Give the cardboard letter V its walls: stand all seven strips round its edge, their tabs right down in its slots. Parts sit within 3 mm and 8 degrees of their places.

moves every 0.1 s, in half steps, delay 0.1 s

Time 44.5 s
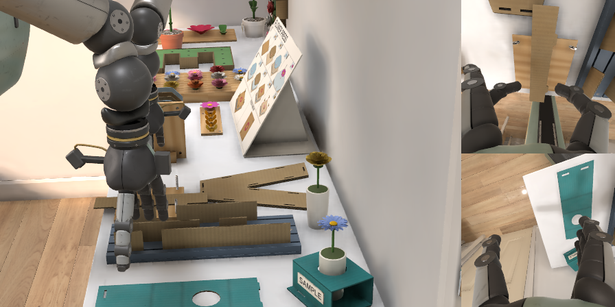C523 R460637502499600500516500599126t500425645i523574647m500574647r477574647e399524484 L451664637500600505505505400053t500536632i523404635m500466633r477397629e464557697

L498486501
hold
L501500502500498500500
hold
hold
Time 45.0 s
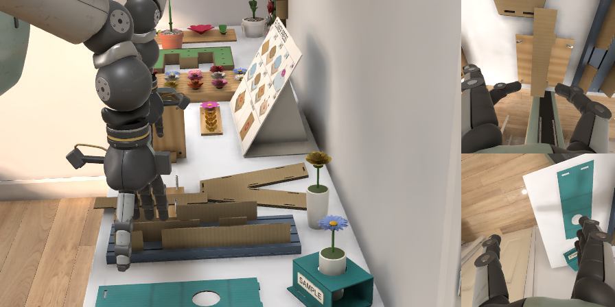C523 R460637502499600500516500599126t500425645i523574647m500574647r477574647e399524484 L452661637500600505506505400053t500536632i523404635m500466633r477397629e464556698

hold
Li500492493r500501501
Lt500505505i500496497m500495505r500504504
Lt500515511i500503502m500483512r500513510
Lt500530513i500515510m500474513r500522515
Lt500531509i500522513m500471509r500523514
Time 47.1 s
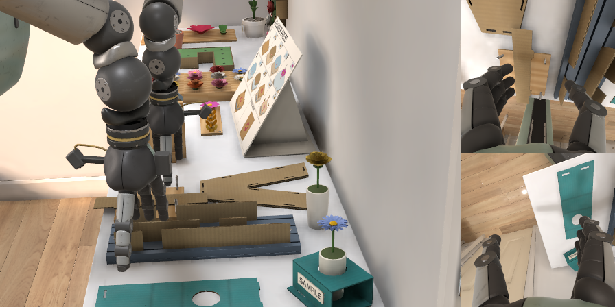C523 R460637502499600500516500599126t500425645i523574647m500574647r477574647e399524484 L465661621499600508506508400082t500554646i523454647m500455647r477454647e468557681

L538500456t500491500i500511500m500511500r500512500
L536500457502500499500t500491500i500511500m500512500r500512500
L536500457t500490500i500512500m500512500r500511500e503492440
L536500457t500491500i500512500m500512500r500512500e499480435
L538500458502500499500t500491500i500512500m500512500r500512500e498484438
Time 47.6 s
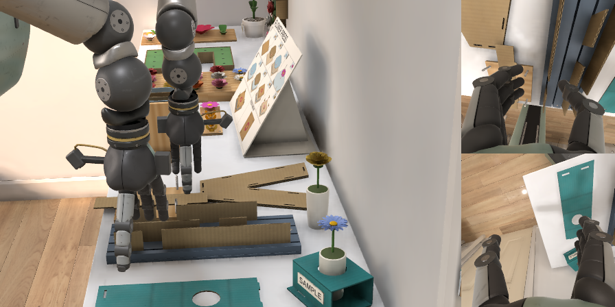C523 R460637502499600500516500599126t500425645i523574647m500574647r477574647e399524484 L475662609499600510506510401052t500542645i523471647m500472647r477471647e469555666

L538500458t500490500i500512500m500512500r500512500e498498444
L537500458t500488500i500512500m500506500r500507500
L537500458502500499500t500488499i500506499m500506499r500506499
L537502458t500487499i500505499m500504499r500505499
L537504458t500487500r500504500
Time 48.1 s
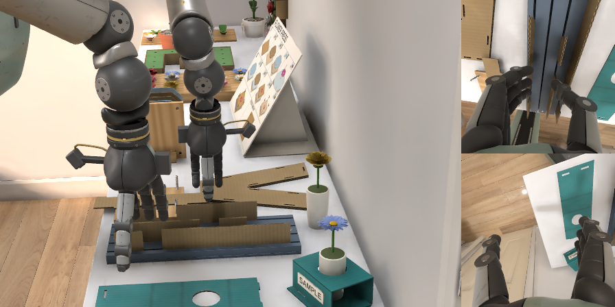C523 R460637502499600500516500599126t500425645i523574647m500574647r477574647e399523484 L486662596499599511506512401026t500527645i523484647m500484647r477484646e468556651

L537508458t500496500i500501500m500501500r500501500
L533512460502500499500t500495498i500504499m500504499r500504499
L530514463t500498500i500500501m500501500r500501500
L526514469t500495500
L522514475501502497500t500497501i500499501r500499501
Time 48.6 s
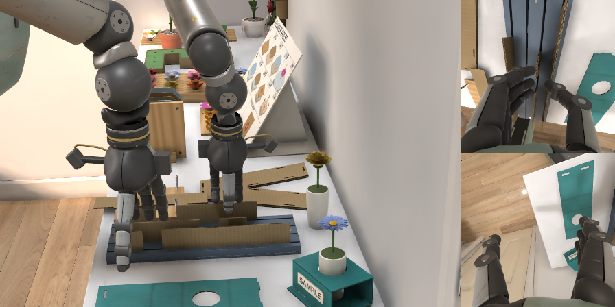C523 R460637502499600500516500599126t500425645i523574647m500574647r477574647e399523484 L495666585498599513506513401015t500519645i523486647m500486646r477487646e465561636

L518512481t500498500i500501499m500501500r500501500
L511508485500500500500t500493497i500504498m500504499r500504498
L507506491t500498500i500500499m500499501r500499500
L503504497m500498501
Li500498501
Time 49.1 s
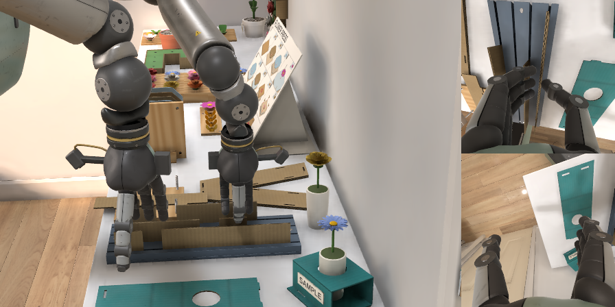C523 R460637502499600500516500599126t500425645i523574647m500574647r477574647e399523484 L499669581499599514505514401011t500515644i523487646m500487647r477487646e462565629

Lt500501501m500499500
hold
hold
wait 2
L498498505
hold
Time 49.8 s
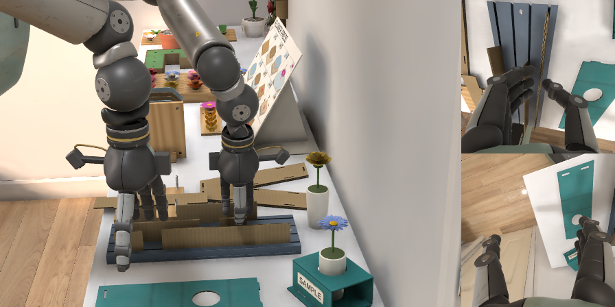C523 R460637502499600500516500599126t500425645i523574647m500574647r477574647e399523484 L499669582499599513505514401013t500516645i523486647m500486647r477486647e462565629

hold
hold
L502510504
L505520502501500497500
L505522502
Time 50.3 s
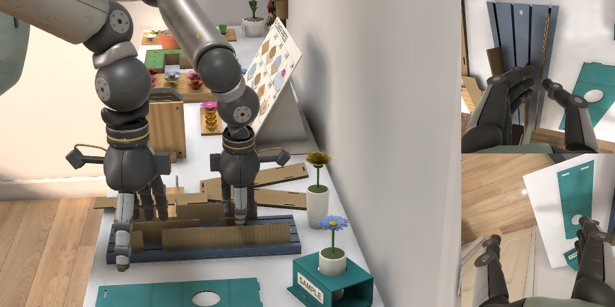C523 R460637502499600500516500599126t500425645i523574647m500574647r477574647e399523484 L500671582500599514505514401013t500516645i523486647m500486647r477486647e462567628

L503520501
L501516502
L499514503
L497508503
L497502503
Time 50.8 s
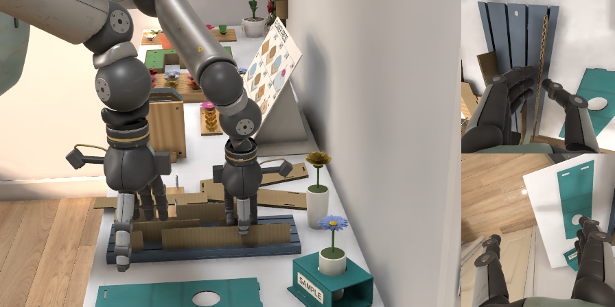C523 R460637502499600500516500599126t500425645i523574647m500574647r477574647e399523484 L501676582500599514505514401013t500516645i523486647m500486647r477486647e461570626

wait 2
Lt500498500i500502500m500502500r500502500
Lt500494500i500505500m500505500r500505500
Li500505500m500505500
Lt500494500i500505500m500505500r500505500
Lt500494500i500505500m500505500r500505500
Lt500495500i500505500m500505500r500505500
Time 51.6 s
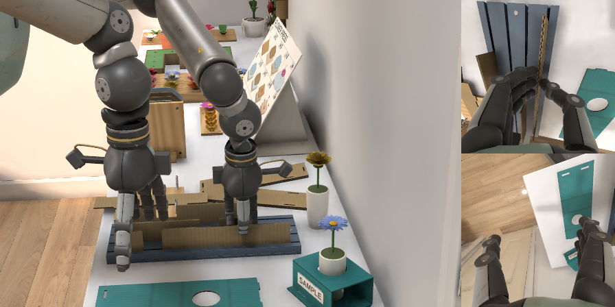C523 R460637502499600500516500599126t500425645i523574647m500574647r477574647e399523484 L501676582500599514505514401002t500511645i523491647m500491647r477491647e461570626

Lt500496498i500502499m500502499r500502499
Lt500487493i500506497m500506497r500506497
Lt500480488i500510495m500510495r500509495
Lt500478487i500511494m500511494r500511494
L497494503i500512495m500512495r500512495
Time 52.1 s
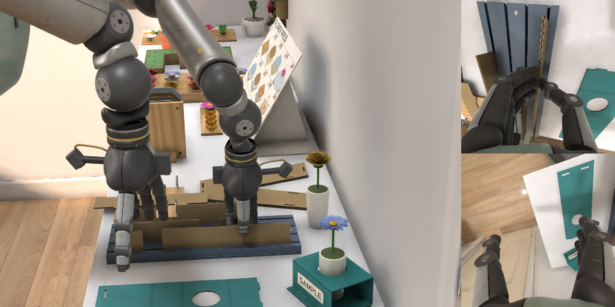C523 R460637502499600500516500599126t500425645i523574647m500574647r477574647e399523484 L501676582500599514505514401000t500508645i523493647m500492647r477492646e461570626

L497476503i500512495m500512495
L499454503t500479489
L497434503
L498424505
L496440517
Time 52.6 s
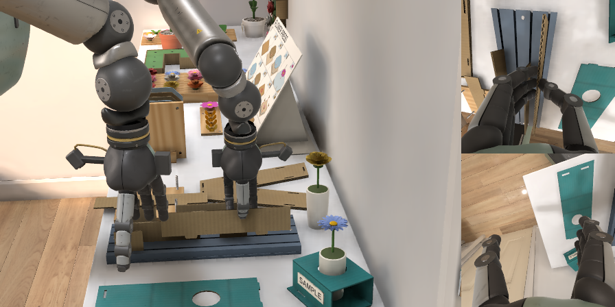C523 R460637502499600500516500599126t500425645i523574647m500574647r477574647e399523484 L501663582500599514505514401000t500508645i523493647m500493647r477492646e462561629

L494468527
L497486523
hold
hold
hold
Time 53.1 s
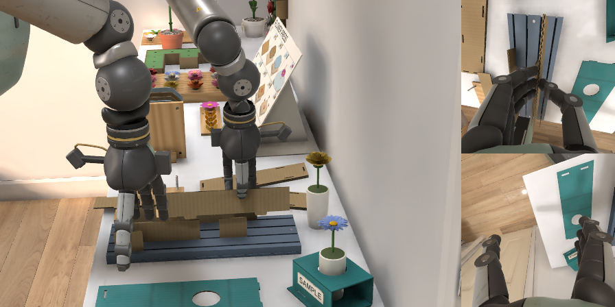C523 R460637502499600500516500599126t500425645i523574647m500574647r477574647e399523484 L501659585500599514505514401000t500508645i523493647m500493647r477492647e464557634

hold
hold
L501500523500498500500
L505500548500496500500
L510498574500494500500
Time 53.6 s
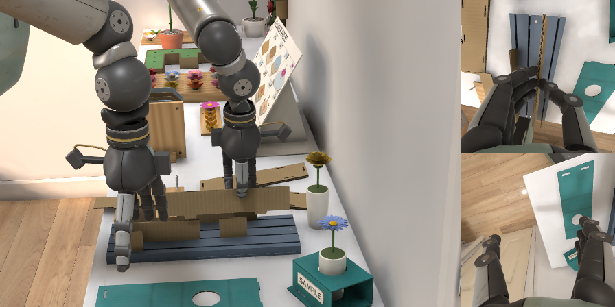C523 R460637502499600500516500599126t500425645i523574647m500574647r477574647e399523484 L501659590500599514507514401000t500508645i523493647m500493647r477493647e465557638

L512498590500492500500
L513498603500490500500
L514498609501490502500
L514498609501490502500
L516498609501490502500
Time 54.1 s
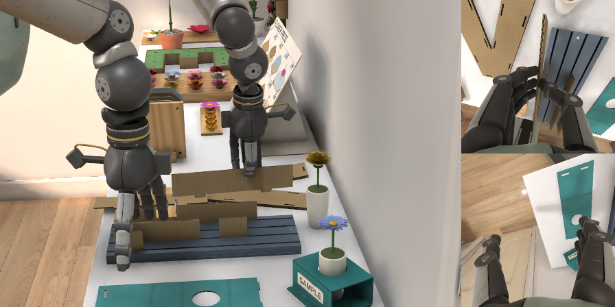C523 R460637502499600500516500599126t500425645i523574647m500574647r477574647e399524484 L506659617498599514515514402000t500508645i523493647m500493647r477493647e469554662

L516498609500490500500
L514498609502490499500
L514500609503490501500
L516500609501492502500
L516498609500490500500
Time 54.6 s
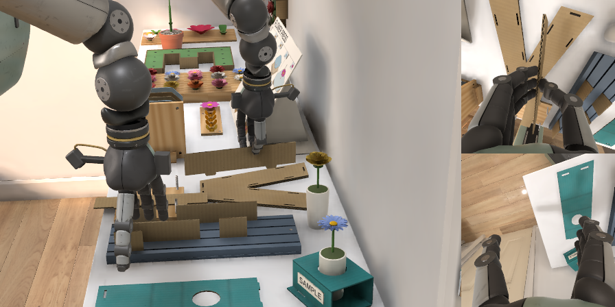C523 R460637502499600500516500599126t500425645i523574647m500574647r477574647e399524484 L510659644496599515523515404000t500508645i523493647m500493647r477493647e468553679

L516498609502490499500
L514500609502490499500
L514500605500490500500
L513510592500492500500
L510522576502494499500
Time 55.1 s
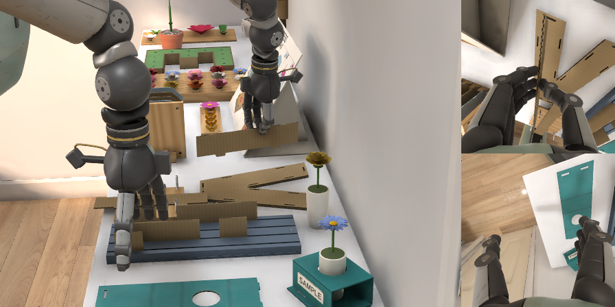C523 R460637503499600500516500599126t500425645i523574647m500574647r477574647e399524484 L515660675495599515533515407000t500508645i523493647m500493647r477493647e463554699

L504542546e501538513
L501554517e507550501
L497554503
L497540499500500500500
L497522499
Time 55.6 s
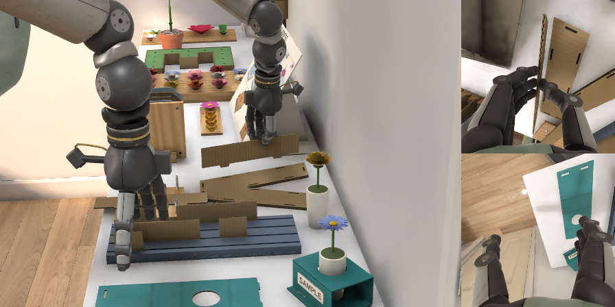C523 R461637503499600500516500599126t500425645i523574647m500574647r477574647e399524484 L516673681495599515534516407000t500508645i523493647m500493647r477493647e463563700

hold
hold
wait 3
L497498499
L498498496
hold
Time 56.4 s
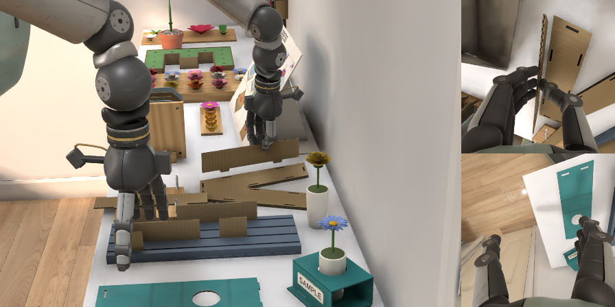C523 R460637503499600500516500599126t500425645i523574647m500574647r477574647e399524484 L516674681495599515534516407000t500508645i523493647m500493647r477493647e464564700

hold
hold
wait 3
L498498496
L501498491500502500500
L502500490
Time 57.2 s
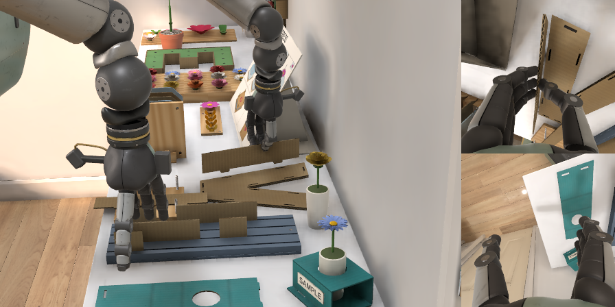C523 R460637503499600500516500599126t500425645i523574647m500574647r477574647e399524484 L517674679495599515533516407000t500508645i523493647m500493647r477493647e464564699

L502502490
L501502493
L500502496
L498504496
L497504499t500480489i500512494m500512494r500512494
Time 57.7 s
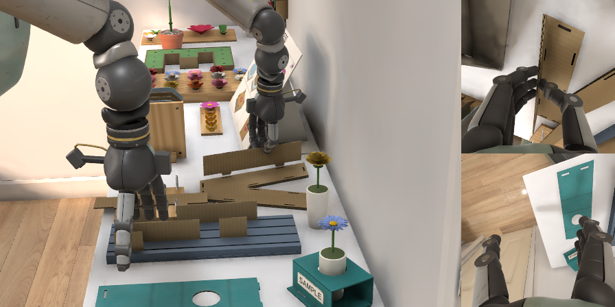C523 R460637502499600500516500599126t500425645i523574647m500574647r477574647e399524484 L517675677495599515533516407000t500508645i523493647m500493647r477493647e465565697

L498506501e502518499
L498508501e502526504
L496510502e503516497
L498508501e505506491
Le503508492
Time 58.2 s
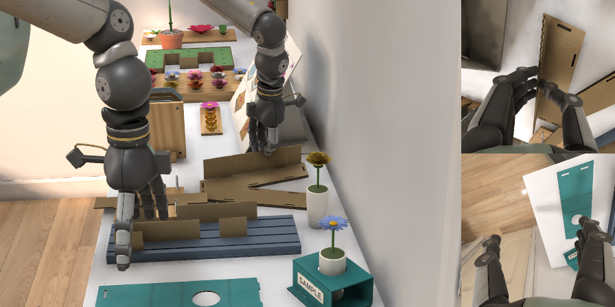C523 R460637503499600500516500599126t500425645i523574647m500574647r477574647e399523484 L517677677495599515533516407000t500508645i523493646m500493646r477493646e465568697

hold
hold
L498500501
Lt500485492i500509496m500509496r500509496
L498498501t500495498i500503499m500503499r500503499
Lt500501500i500499500m500499500r500499500
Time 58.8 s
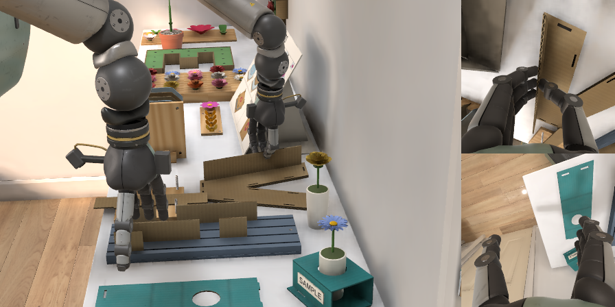C523 R460637502499600500516500599126t500425645i523574647m500574647r477574647e399524484 L517677677495599515533516407000t500509645i523493646m500493646r477493646e465568697

hold
Li500499500m500499500r500499500
Lt500501500i500499500
Lt500503500i500497500m500497500r500497500
Lt500506500i500495500m500494500r500494500
Lm500495500r500495500
Lm500497500r500497500
